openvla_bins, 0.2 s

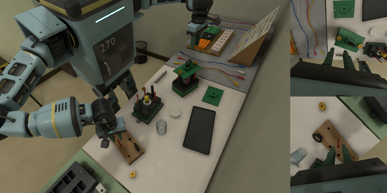R -127 188 679, 10 65 75, -97 25 -8, 22. L 262 -275 803, 10 66 74, -72 56 -40, 29. Base. Camera 731, -10 -65 -75

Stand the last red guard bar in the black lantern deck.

129 136 137 128 128 128 50 128 128 128 128 128 128 67 128 128 128
